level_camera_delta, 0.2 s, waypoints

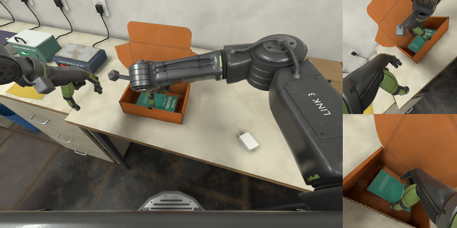R -58 466 407, 3 100 0, 23 0 97, 56, tips 15 -1 124, 15 95 125, 6 44 72, -10 41 63, -22 40 56. L -271 377 326, 0 100 -1, -51 0 -86, 70, tips 15 -4 124, 24 -89 125, 6 -89 125, -10 -40 66, -21 -39 59. Base. Head 0 55. Camera 516, 0 82 57, 100 0 0

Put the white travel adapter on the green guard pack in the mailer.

R499461497500501500500t500499500i500500500m500500501r500499503l500500502 L501500500500501500499t500499501i500501500r500500500l500500499 B500500500 E499499
